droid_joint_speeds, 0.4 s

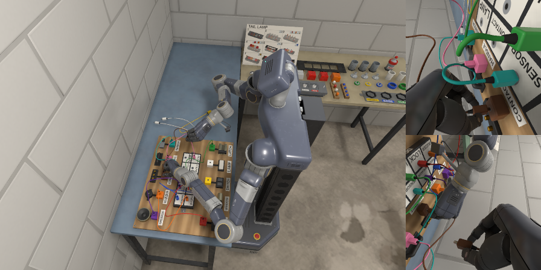R joints 39 64 -95 135 12 -68 -1, 412 -8 239, 81 -5 -58, 13 99 9, 3, tips 17 33 125, 16 56 126, 7 45 63, -10 43 56, -22 42 51. L joints 63 54 -107 101 37 -25 -42, 530 113 67, 73 7 -68, -14 99 -4, 2, tips 13 -34 124, 16 -58 125, 7 -45 63, -10 -42 56, -22 -42 51. Torso joints 648. Base. Camera 241 777 1289, 7 -61 -79, -99 -12 0

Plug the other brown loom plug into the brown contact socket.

[-0.01, 0.00, 0.00, -0.01, 0.00, 0.00, 0.00, 0.99, 0.000, 0.000, 0.000, 0.000, 0.000, 0.000, 0.000, 0.000, 0.000, 0.000, 0.000, 0.000, 0.000, 0.000, 0.000, 0.03, 0.03, -0.08, -0.07, 0.05, 0.12, -0.04, 1.00, 0.006, -0.036, -0.019, 0.008, 0.039, -0.022, 0.000, 0.000, 0.000, 0.000, 0.000, 0.000, 0.000, 0.000, 0.000, 0.000, 0.000, 0.000, 0.000]
